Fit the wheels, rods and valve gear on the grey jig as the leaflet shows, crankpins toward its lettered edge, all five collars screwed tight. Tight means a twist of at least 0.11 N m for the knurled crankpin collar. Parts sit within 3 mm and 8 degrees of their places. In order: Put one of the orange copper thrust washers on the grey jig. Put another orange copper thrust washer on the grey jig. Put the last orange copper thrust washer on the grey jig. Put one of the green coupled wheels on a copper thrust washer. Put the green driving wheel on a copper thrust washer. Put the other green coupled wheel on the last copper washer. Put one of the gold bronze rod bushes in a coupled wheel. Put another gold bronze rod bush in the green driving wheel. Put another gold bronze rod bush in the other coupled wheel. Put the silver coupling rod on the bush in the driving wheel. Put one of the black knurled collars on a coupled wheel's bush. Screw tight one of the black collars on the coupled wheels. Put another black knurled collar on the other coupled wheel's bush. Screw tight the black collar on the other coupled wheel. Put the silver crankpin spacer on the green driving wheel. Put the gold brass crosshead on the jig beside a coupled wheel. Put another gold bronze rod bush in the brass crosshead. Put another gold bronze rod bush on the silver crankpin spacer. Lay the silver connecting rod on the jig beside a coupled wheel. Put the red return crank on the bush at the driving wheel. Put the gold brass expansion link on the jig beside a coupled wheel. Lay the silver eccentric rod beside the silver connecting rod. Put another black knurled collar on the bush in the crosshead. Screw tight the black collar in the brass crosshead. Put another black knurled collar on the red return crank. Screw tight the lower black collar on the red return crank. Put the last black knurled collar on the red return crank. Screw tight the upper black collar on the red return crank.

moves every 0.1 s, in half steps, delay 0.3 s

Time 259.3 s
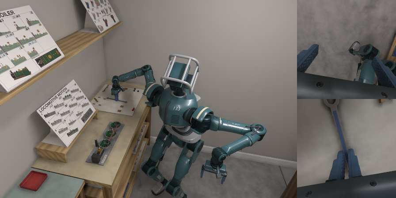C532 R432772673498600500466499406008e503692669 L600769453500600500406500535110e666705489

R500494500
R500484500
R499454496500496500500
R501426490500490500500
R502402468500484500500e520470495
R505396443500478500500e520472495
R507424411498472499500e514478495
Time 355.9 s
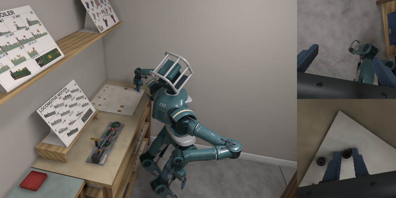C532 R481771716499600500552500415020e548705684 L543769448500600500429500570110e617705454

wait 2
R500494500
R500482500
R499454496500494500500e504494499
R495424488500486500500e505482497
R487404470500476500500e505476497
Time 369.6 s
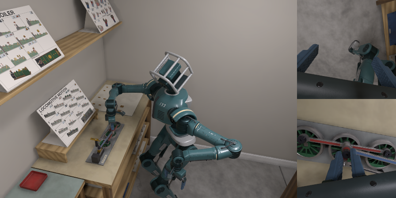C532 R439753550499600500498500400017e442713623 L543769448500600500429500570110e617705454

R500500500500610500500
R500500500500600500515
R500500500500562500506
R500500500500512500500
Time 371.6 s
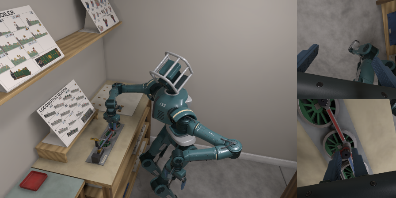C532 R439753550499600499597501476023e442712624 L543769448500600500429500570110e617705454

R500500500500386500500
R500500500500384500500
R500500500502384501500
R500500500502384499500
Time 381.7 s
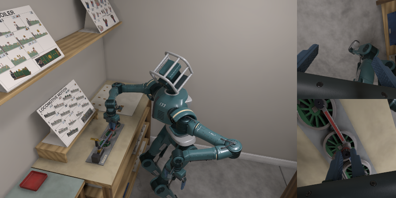C532 R439753550500600500575500434017e442712623 L543769448500600500429500570110e617705454

R500498500500608500500
R500498500500606500500
R500498500500608500500
R500498500500608500500
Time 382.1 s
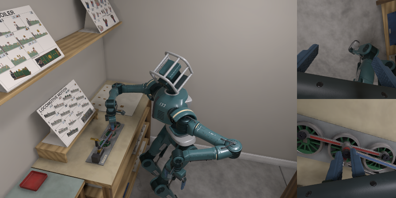C532 R439753550499600500517500401017e442712623 L543769448500600500429500570110e617705454

R500498500500608500500
R500498500499606502500
R500498500499598502515
R500498500500562500506
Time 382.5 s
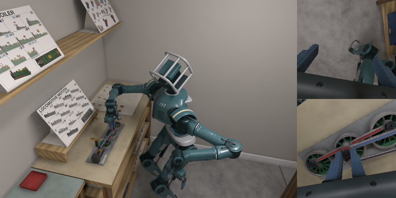C532 R439753550499600500435499424017e443714623 L543769448500600500429500570110e617705454

R500498500500514500500
R502502501500454500500
R500502500500410500500
R500500500500388500500
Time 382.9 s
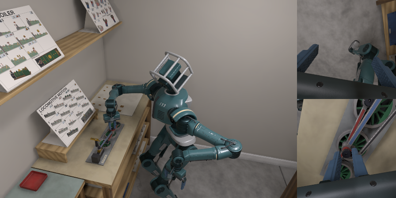C532 R439753550499600500409499459023e443715623 L543769448500600500429500570110e617705454

R500500500500384500500
R500500500500386500500
R500500500500386500500
R500500500500386500500
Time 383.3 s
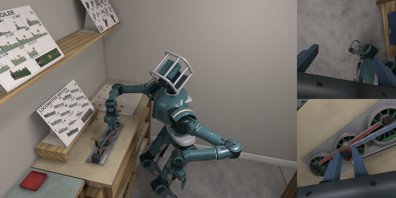C532 R439753550499600499449499414023e443714623 L543769448500600500429500570110e617705454

R500500500502384501500
R500500500502384501500
R500500500500384500500
R500500500501386498500
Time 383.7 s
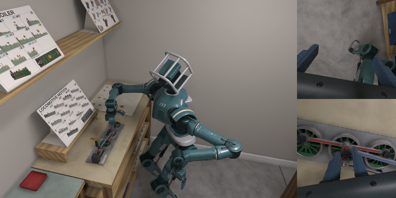C532 R439753550499600499538500407023e442713623 L543769448500600500429500570110e617705454

R500500500500384500500
R500500500500384500500
R499500502500384500500
R500500500500386500500
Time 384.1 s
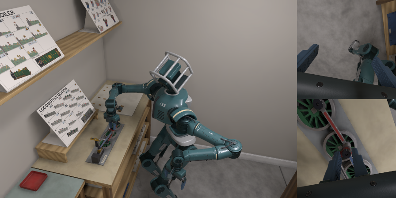C532 R439753550499600499594501466023e442712623 L543769448500600500429500570110e617705454

R500500500500386500500
R500500500500386500500e499488502
R500500500502384501500
R500500500502386501500
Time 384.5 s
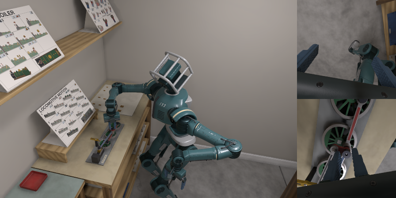C532 R439753550499600499589501546023e442711624 L543769448500600500429500570110e617705454

R500500500501384498500
R500500500501384498500
R500500500500386500500
R500500500500386500500
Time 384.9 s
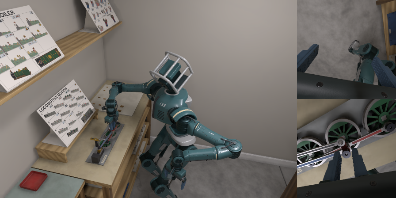C532 R439753550499600500536501593023e442710624 L543769448500600500429500570110e617705454

R500500500500386500500
R500500500500384500500
R500500500502392501488
R500500500502428501500
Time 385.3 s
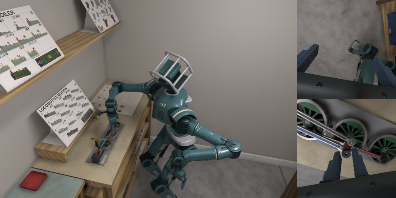C532 R439753550499600499447500585023e442709624 L543769448500600500429500570110e617705454

R500500500500466500500
hold
hold
hold
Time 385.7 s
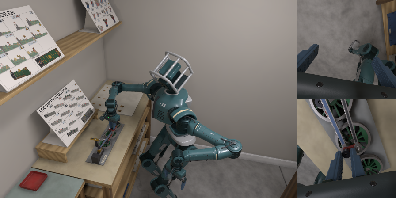C532 R439753550499600500411499546017e442709624 L543769448500600500429500570110e617705454

hold
hold
R500500500500542500500
R500500500500586500500
R500500500500606500500
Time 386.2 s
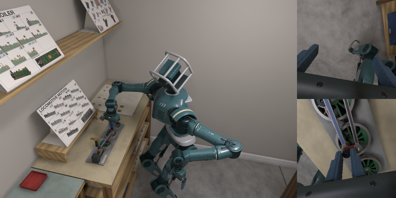C532 R439753550499600499411499545017e442709624 L543769448500600500429500570110e617705454

R500500500500606500500
R500500500500608500500
R500500500500608500500
R500500500499608502500
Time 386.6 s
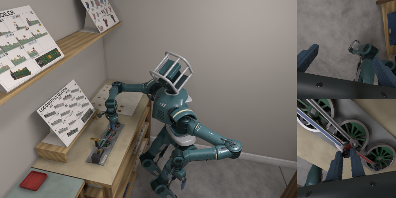C532 R439753550499600500449500586017e442709624 L543769448500600500429500570110e617705454

R500500500499608502500
R500500500500606500500
R500500500498608499500e500496500
R500500500498610499500
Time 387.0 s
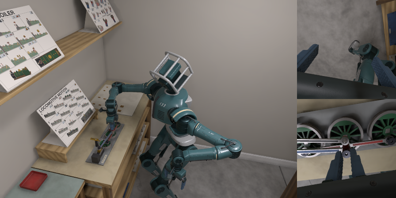C532 R439753550499600500534501594017e442710624 L543769448500600500429500570110e617705454

R500500500499608502500
R500498500500608500500
R500498500500606500500
R500498500500606500500
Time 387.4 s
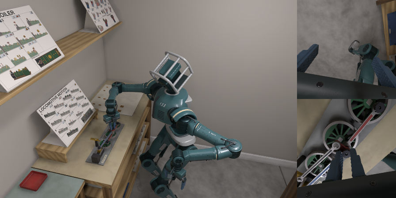C532 R439753550499600499590501543017e442710624 L543769448500600500429500570110e617705454

R500498500499608502500
R500498500499608502500
R500498500500608500500
R500498500500608500500
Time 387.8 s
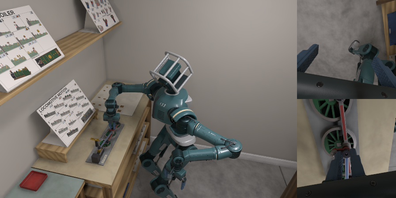C532 R439753550499600499595501468017e442711624 L543769448500600500429500570110e617705454

R502498501500608500500
R502498501500608500500
R502498501500606500500
R502498501500608500500
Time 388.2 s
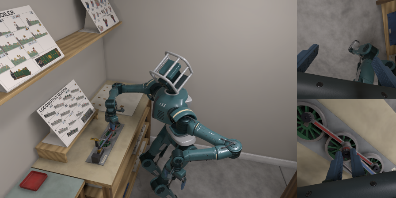C532 R439753550499600499553500415017e442712623 L543769448500600500429500570110e617705454

R500498500500608500500
R500498500500608500500e499496496
R500498500500600500515
R502498501500562500506
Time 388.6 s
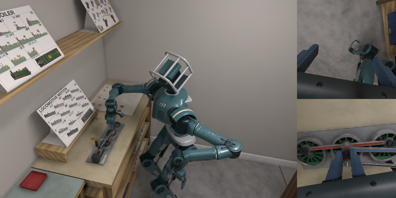C532 R439753550499600499480499402017e443713624 L543769448500600500429500570110e617705454

R502500501500514500500
R500502500500460500500
R500502500500420500500
R500502500500402500500
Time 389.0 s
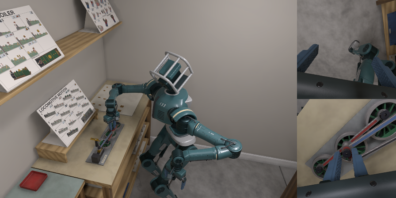C532 R439753550499600499432499427023e443713623 L543769448500600500429500570110e617705454

R500504500502400501500
R500504500502400501500
R500502500500406500485
R500500500500436500500
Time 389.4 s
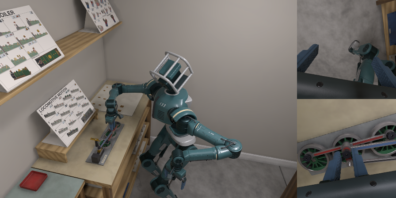C532 R439754550499600499488499401023e443713624 L543769448500600500429500570110e617705454

R500500500500470500500
hold
R500500500500498500500
hold
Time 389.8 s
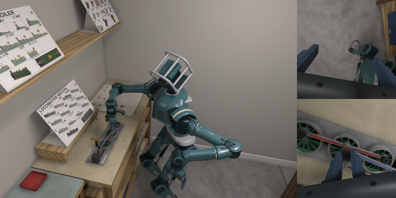C532 R439754550499600500534500406017e442712624 L543769448500600500429500570110e617705454

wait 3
R500500500500522500500
R500500500500544500500
R500500500500556500500
R500500500500556500500
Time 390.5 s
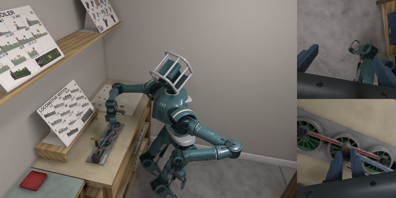C532 R439754550499600500535500406016e442712624 L543769448500600500429500570110e617705454

R500500500500556500500
R500500500500556500500
R500500500500556500500
R500500500500552500500
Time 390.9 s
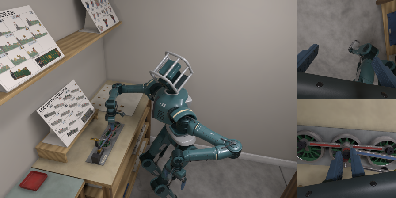C532 R439754550499600500496500400016e443713623 L543769448500600500429500570110e617705454

R500500500500534500500
hold
hold
hold
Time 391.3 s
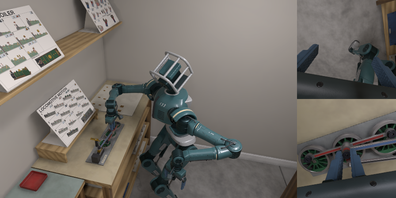C532 R439754550499600500463499407016e443714623 L543769448500600500429500570110e617705454

R500500500500500500515
R500500500500500500508
hold
hold
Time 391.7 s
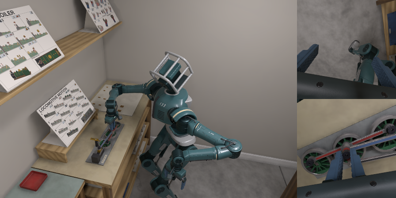C532 R439754550499600500458499409016e443714623 L543769448500600500429500570110e617705454

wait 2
R500488500
R500476506e498480506
R506474539500498500500e504464538
R515480576500496500505e516470579
R522488610500492500500e531486608
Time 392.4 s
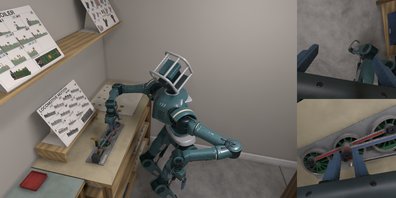C532 R439753550499600500458499409024e443713623 L543769448500600500429500570110e617705454

R527496625500488500500e548496623
R527500630501484498500e563498629
R527498630501482498500
R527500630501480498500
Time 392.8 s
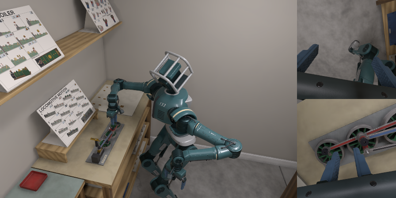C532 R442749567498600499462499408029e448708644 L543769448500600500429500570110e617705454

R527500630501478498500
R527500631502478499500
R527498631502476501500
R527498630500476500500
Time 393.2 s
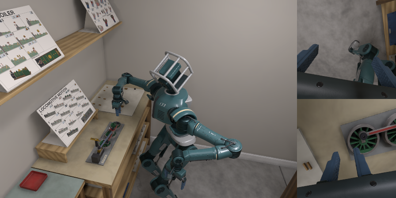C532 R447749594499600499474499403029e466706670 L543769448500600500429500570110e617704454

R527500631501476498500
R527500631502474499500e646482541
R527500630502474501500
R527498630500474500500
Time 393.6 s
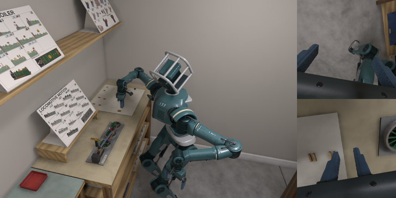C532 R453749621499600499491499400029e496701687 L543769448500600500429500570110e617704454

R527498631501474498500
R527500631502472499500e600494491
R526500629502474501500e580504488
R527500631500474500500
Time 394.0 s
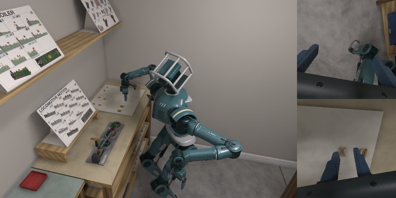C532 R457749645499600499507499400029e518699690 L543769448500600500429500570110e617705454

R527500630500476500500
R527500630502476501500e538502489
R525498631502478501500e522504494
R525500631502478501500e507502498
